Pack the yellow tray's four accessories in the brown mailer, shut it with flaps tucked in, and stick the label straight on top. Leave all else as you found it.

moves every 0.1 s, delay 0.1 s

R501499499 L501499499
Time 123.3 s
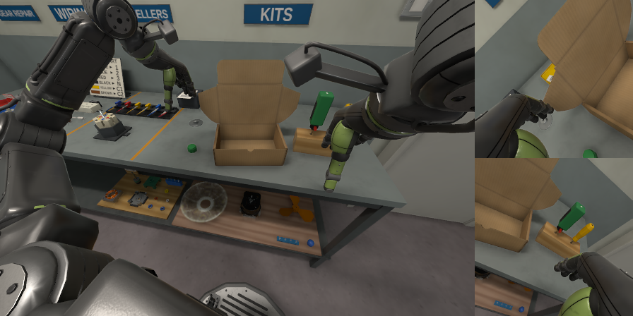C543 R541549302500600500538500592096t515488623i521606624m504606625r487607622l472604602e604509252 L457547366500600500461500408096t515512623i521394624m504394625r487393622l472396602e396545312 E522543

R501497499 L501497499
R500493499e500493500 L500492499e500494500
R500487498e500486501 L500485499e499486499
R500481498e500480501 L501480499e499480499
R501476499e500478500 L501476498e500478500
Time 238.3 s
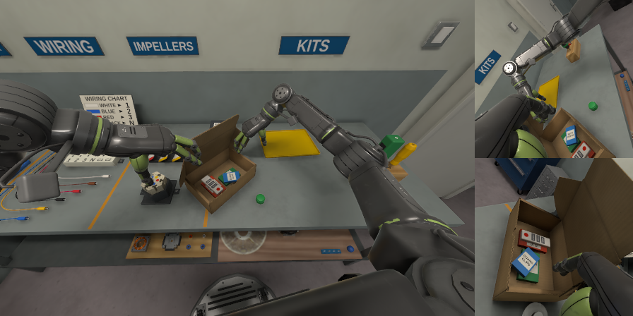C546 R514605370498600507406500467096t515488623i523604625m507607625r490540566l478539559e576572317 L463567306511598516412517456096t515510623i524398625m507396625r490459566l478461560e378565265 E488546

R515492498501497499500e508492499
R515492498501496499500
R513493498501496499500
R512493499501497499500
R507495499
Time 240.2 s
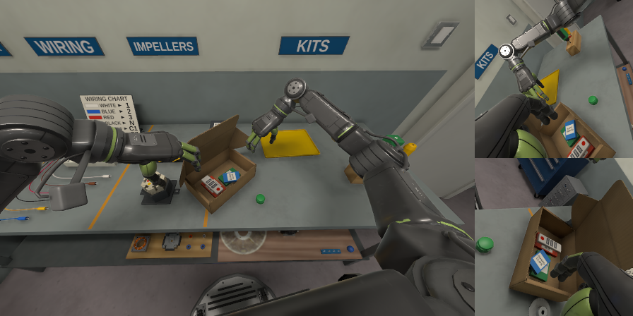C546 R522600365495599516412504453069t515505624i523588626m507590625r490540566l478539559e586570313 L464574308505598518413513452064t515491625i524412626m506412626r490459566l478461560e379568266 E488546

R500499490506493502500t500511500i500489500m500488500 L505525505502495506500t500489500i500512500m500512500
R500499489506493502500t500510500i500488500m500488500 L506526506502494506500t500492500i500512500m500512500
R498501490505493502500t500509500i500495500m500489500 L506526506502494506500t500499499i500502499m500502499
R496504492505493502500t500507500i500495500m500495500 L506526506502494506500t501486497i499507499m500507498r500500498l501500498
R495506493506492502500t500503500m500497500 L505527507502494506500t500497499i500503499m500503499r500501500l501500500
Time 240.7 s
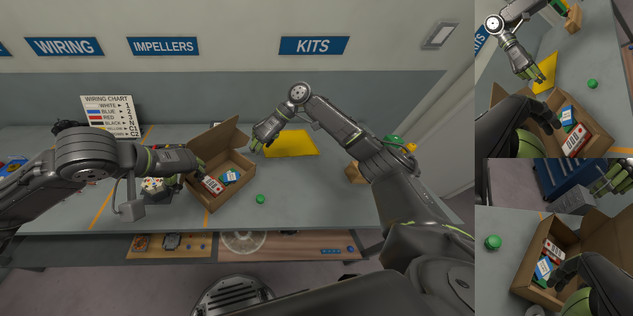C546 R521601361489596526419506442036t515521624i523572626m507571625r490540566l478539559e590573310 L467588312492598520418505443037t515478624i524426625m506427625r490459566l478461560e384573270 E488546

R495506493506493503500t500499500i500499500 L505527507502494507500t501485497i499511499m499510498r500500498l500500498
R493509496505494502500t501505499i500496499m499495499r500500499 L505526506502494507500t500505501i500501500m500500501r500500501l500500501
R490513500504495501500t500501500i500499500m500499500r500501500 L505525506502494506500t501494499i500503500m500502500r499500500l500500499
R488515502504495502500t500506499i500496499m500498499r500500499 L505525505502495505500t499508502i501497501m500497502r500500502l500500501
R488514501504495502500t500499500i500501500m500502500r500500501 L504523505502495505500
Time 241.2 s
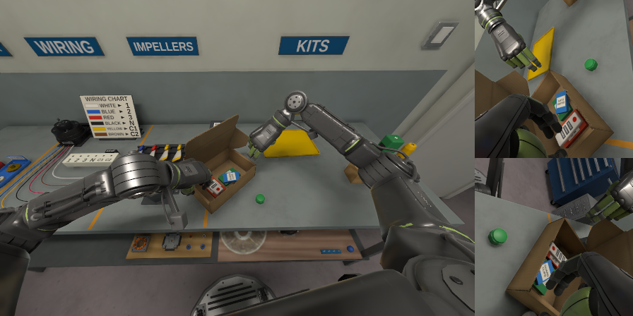C546 R517606360482592534426510434028t515525624i523569625m506568625r490540566l478539559e589577309 L469603316478595522425497434022t516469623i523433625m506433624r490460565l479461559e390580275 E488546

R490511501503496501500t500499500 L503519504501496505500m500498501r500500501
R492509501503497500500 L503515503501497504500i500499500
R493508501502498501500 L503512502501497503500t500501500
R494507501502498501500 L502509502501498502500
R496504500 L501505500
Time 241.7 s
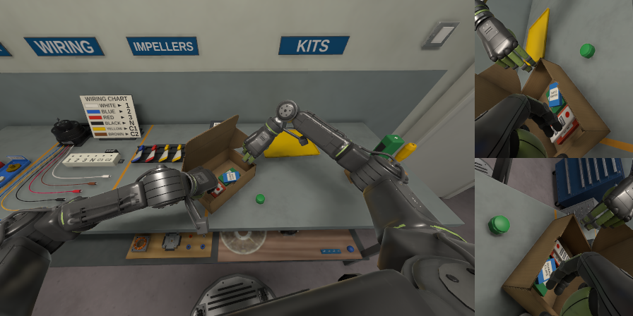C546 R512613361478590537430511430030t515524624i523569625m506569625r490540566l478539559e586580309 L470612318469593522430493429030t515475624i524431625m506431626r490460566l478461559e395584277 E488546

hold
hold
hold
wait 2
L499499500
hold
